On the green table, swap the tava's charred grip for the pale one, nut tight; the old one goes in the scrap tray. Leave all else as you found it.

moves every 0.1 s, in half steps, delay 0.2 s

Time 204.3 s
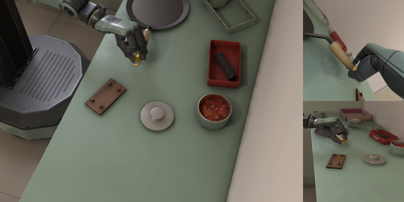C558 R489768457536577448583448481007t520537648i521574650m508552586r487548576e377762543

R508496497511500551500m500500496r500501497
R510498499511500554500
R510500499511500554500m500500496r500501497
R510500499513500552500
R510500499513500552500m500500497r500501497
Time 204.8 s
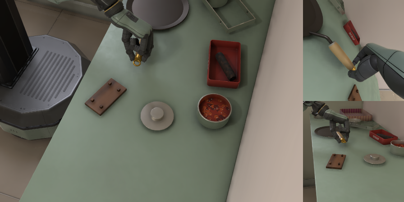C558 R490768456500590456597489478008t520537648i521574650m508552581r487549572e397756529

R510502499513500552500m500501498
R510502499511500551500
R510502499510500550500m500501499r500501499
R508504500510498544500
R507504499510500541500
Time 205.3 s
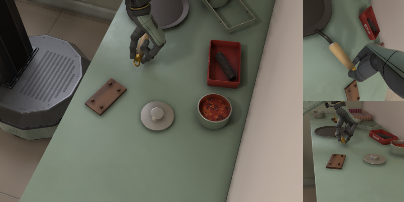C558 R490769456452582467588543479008t520537648i521574650m508553577r487551568e421742518

R506502500508500537500
R506502500507500530500
R506502500506500525500
R504502501506498525500
R503502500504498521500
